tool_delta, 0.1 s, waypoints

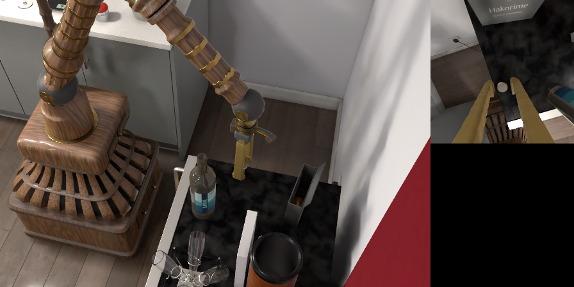R 101 1467 954, 0 100 0, -40 0 -92, 50. Camera 1516, 0 81 58, 100 -1 0

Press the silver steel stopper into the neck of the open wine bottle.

R500500507500500500500
